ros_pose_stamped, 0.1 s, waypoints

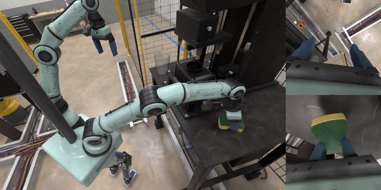R 323 -713 55, 10 -30 -95, 98 19 4, 40. L 292 -56 342, 0 0 -100, 0 100 0, 94. Camera -156 -587 628, 57 45 -69, 50 -85 -14
right_pose: {position: {x: 0.3227, y: -0.7135, z: 0.0546}, orientation: {x: 0.631, y: 0.759, z: -0.086, w: 0.135}}
right_gripper: {position: 0.0402}
left_pose: {position: {x: 0.2920, y: -0.0565, z: 0.3419}, orientation: {x: 0.000, y: -1.000, z: 0.001, w: 0.000}}
left_gripper: {position: 0.0940}

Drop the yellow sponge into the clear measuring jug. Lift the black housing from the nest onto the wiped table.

right_pose: {position: {x: 0.3221, y: -0.7097, z: 0.0585}, orientation: {x: 0.631, y: 0.759, z: -0.086, w: 0.135}}
right_gripper: {position: 0.0375}
